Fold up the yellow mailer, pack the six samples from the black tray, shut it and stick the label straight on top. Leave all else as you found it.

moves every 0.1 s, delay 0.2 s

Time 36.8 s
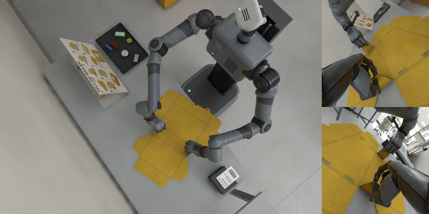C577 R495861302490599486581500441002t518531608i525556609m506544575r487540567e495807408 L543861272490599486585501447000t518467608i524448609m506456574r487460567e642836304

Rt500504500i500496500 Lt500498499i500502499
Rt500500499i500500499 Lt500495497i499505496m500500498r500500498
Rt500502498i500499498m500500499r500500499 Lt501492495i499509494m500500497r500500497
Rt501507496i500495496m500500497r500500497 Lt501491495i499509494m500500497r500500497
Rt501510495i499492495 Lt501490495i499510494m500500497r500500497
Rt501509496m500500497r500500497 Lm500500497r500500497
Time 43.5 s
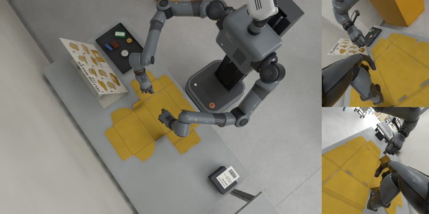C577 R476848360485599491550499414026t518517608i527576609m506544575r487540567e506800465 L506849312485599491556501417027t517484607i527424609m506456574r487460566e608825311

R524503512496509493500 L534503502507488501500
R530504515495511491500 L541504502509486501500
R530504515495511491500 L540503502509486501500
R527506516495510491500 L539504502509486501500
R524509517496508492500 L539505502509486501500
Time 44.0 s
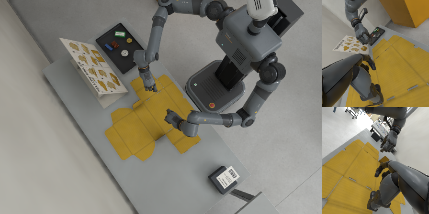C577 R486849365494599486538490408026t518517608i527576609m506544575r487540567e510801478 L520850314485599499569510428027t517484607i527424609m506456574r487460566e625835314

R521512518496506493500 L540509501509487501500
R518516520496505494500 L539513500507490501500
R512521522496502496500 L536521497505495502500
R507525524496499497500 L533528495504500502500
R504528526496497498500 L531533493503503502500
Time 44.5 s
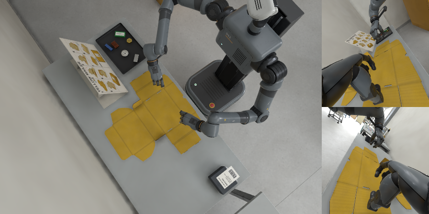C577 R498856375504598479524478405026t518517608i527576609m506544575r487540567e518801491 L540855314481598510583521448027t517484607i527424609m506456574r487460566e649844323

R501529525497497499500 L528533492502504503500e523504517
R501519516 L518522495e513503512
L506508499
R499500501
R499500500
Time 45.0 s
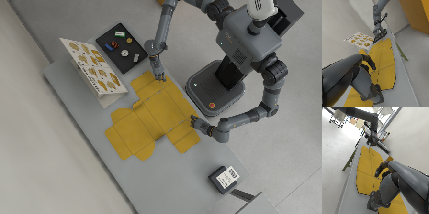C577 R499868385507596473527472408026t518517608i527576609m506544575r487540567e523803497 L554869312476596515580528447027t517484607i527424609m506456574r487460566e659845330

R500500500
hold
R501505499 L500504499501501500500
R501513497500501500500e499506496 L500513498
R501517496e499507495 L500517497500501500500
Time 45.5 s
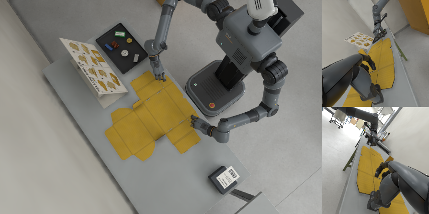C577 R499868385507596474527473408026t518517608i527576609m506544575r487540567e523803497 L553869312477596515580528446027t517484607i527424609m506456574r487460566e659845329

R500515498500501500500 L500516498
R500511501 L501510499
L501505500
hold
Rt500498501 Lt501501501
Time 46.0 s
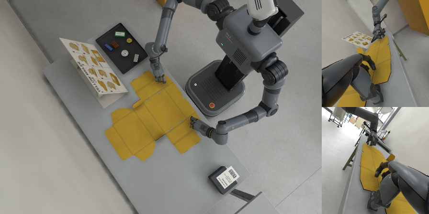C577 R499874384507596474525473407025t517518607i527576609m506544575r487540567e523806495 L554875311477596515579528445026t517483607i527424609m506456574r487460566e659845330

hold
R501503498499500499500t500497501 L499503502
R503501496 L497502505t501502501
R505500494 L495501507
R506501492t501499501 L494501508
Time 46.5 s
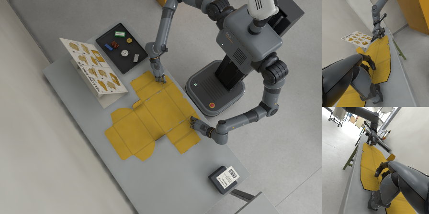C577 R500874384507596474525473407027t517517607i527576609m506544575r487540567e523806495 L553875311477596515579527445026t517483607i527424609m506456574r487460566e659845330

R505498493 L495498507
R505493493 L495493507
R504492494t502503499 L496492506
Rt503505498 L497494505t503496498
Rt503506498 Lt503495498
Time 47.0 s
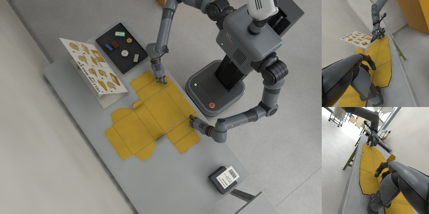C577 R501872382507596474526474407032t515512610i527576609m506544575r487540567e522805495 L552873313478596515579527445031t516488609i527424609m506456574r487460566e658845330

R504498496t504507497 Lt504494497
Rt504508497 Lt504493497
R505493495496500499500t504509496 L497495505503500503500t504492497
R506484494491500497500t505509496 L496485508506500508500
R508480492486501495500t505509495 L496480510509500512500t504492496
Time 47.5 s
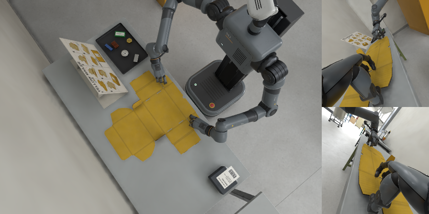C577 R501871382507596474526473407031t516513609i527576609m506544575r487540567e522805495 L552872313477596515579527445030t516487609i527424609m506456574r487460566e658845330

R510481490483501494500 L494481512511501514500t505492496
R511486489482500494500 L493486513511501515500t506493497
R510491489482500494500 L493491513512500515500
R510493489482500493500e519531499 L493493512512500515500t505500500
R510493490482500493500t503496502e519532496 L494493512512500515500t504503502
